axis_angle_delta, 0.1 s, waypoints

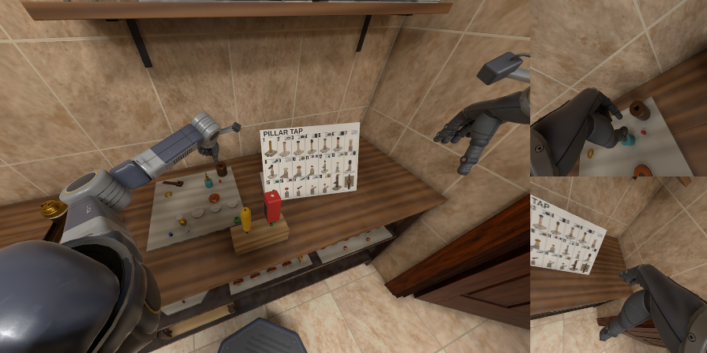R 532 -260 388, 0 0 -100, 100 0 0, 96, tips 15 -12 123, 21 106 124, 4 106 125, -13 107 122, -28 104 102. L 605 409 148, 1 0 -100, -71 -70 -1, 7, tips 15 -31 124, 15 -62 125, 6 -43 74, -10 -40 66, -22 -39 59. Base. Head 18 44. Camera 112 26 615, 68 22 -70, 31 -95 0

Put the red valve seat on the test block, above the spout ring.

right position: 0.0 0.0 0.0; rotation: 0.20 -0.98 0.04 0.1
left position: 0.0 0.0 -1.4; rotation: -0.01 0.00 1.00 8.9; gripper: 0.8; thumb: 0.0 0.1 0.0; index: 0.0 -0.1 0.0; middle: 0.0 0.0 0.0; ring: 0.0 0.0 0.0; little: 0.0 0.0 0.0
base: 0.0 0.0 -0.1
head: -0.5 0.1
